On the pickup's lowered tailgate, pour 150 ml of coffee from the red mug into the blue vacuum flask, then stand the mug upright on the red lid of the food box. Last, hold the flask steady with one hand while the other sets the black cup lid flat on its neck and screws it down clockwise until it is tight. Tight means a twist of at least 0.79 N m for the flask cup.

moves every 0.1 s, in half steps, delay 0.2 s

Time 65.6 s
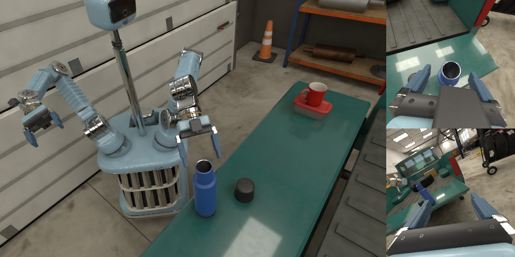C543 R363637392564513424424525440094e312641515 L498635359522564426404500471093e487616480

R611486428497476515500 L571548569506484503500
R614496433496478514500 L571584531506484503500
R616508436495478512500 L566608501508484502500
R619516443494478510500 L562612492505484502500
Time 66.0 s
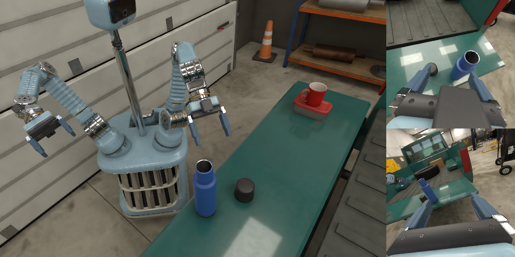C543 R386632375575521437434514426094e316625484 L510638378528567431408499462093e478615495

R621524451496478509500 L559612487505484502500
R622532456496478509500 L557610488505484502500
R619540464495480507500 L551600489504486503500
R619546468496480505500 L544590490503488501500
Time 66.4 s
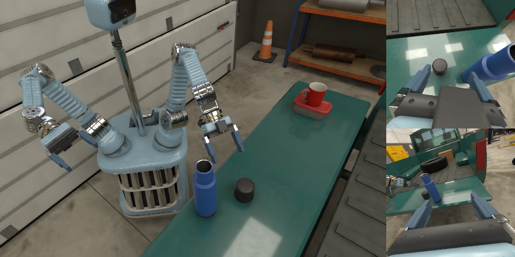C543 R410636363582526449446507416094e331617464 L522660375534570437412499452093e482615488

R617552477496480505500 L533564494503492501500
R614558480497482504500 L519538497
R615566486497482504500e593508432 L509514500500498500500
R611568491496482502500
